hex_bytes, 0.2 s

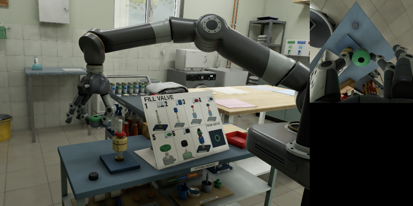R -205 288 878, 1 100 0, -95 1 32, 43, tips 0 -35 176, 30 97 175, 0 31 178, -30 94 176. Camera 1259, 1 23 97, 100 -5 0

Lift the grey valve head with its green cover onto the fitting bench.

8838A7A2D7FE8038C3D0E8008008008007EF80B800800800800800800
